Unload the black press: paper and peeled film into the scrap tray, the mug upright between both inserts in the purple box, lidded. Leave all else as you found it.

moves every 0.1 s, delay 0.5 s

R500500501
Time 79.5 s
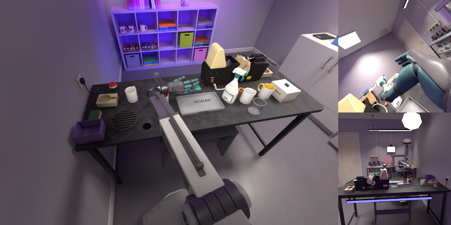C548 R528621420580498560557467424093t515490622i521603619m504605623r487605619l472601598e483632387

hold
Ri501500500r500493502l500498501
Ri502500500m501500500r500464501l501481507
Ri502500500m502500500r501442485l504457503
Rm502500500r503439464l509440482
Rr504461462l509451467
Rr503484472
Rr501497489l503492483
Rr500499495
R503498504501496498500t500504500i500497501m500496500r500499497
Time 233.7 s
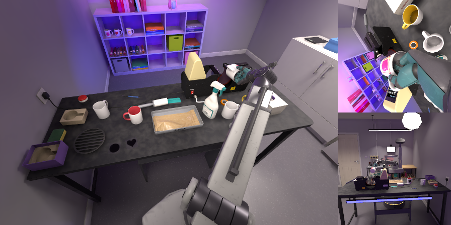C548 R596607434463496593539590520000t517537622i524553621m508551622r492529564l483531557e587592360

R448478498506486484500t500528485m500490494
R446483498505486485500
R445489498504486486500
R444494498503485487500
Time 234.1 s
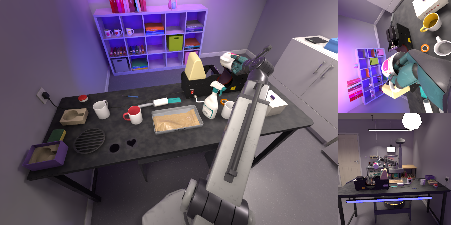C548 R580591432449498586559571537000t517537622i523553621m505550622r492529564l483531557e576583356

R444497498503485488500
R444499498502485488500t500528485i497486494m501491496
R444502497502485488500
R444505496501484489500
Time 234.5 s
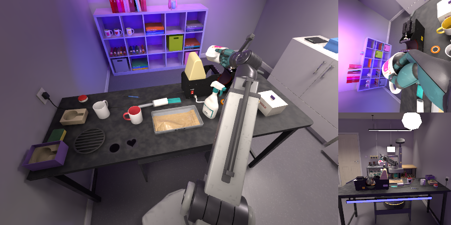C548 R556584430433507574565554554000t516537622i523554621m504550621r492529564l483531557e562578355

R444506495501484489500
R444507494501485489500
R445509493502485489500
R445511492502485489500
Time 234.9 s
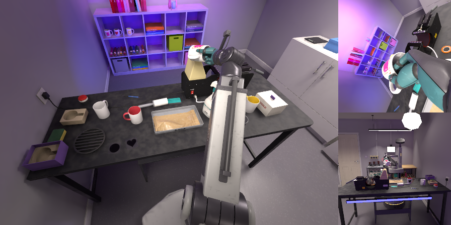C548 R532583428421518559560540569000t516537622i524554621m506551622r492529564l483531557e549577356

R446512490502485489500
R447513489502485490500
R447513487502486490500
R447514486503486490500
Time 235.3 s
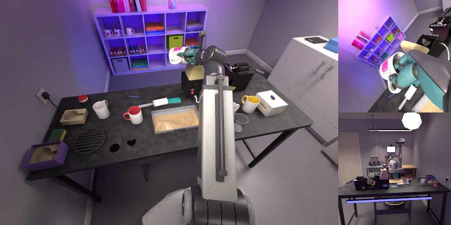C548 R507587425414532541550530582000t516538622i524554621m507551622r492529564l483531557e536577357

R447515484504486490500
R448515484504486491500
R449515483504486491500t499527486
R449515482504486491500
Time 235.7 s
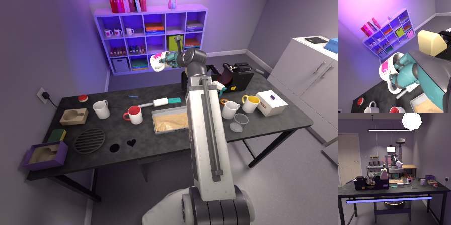C548 R484593419414545523535520591000t516538621i524554621m507551622r492529564l483531557e521578358

R450516480504486491500
R450516479504486491500
R451516479505486491500
R450516478505486491500
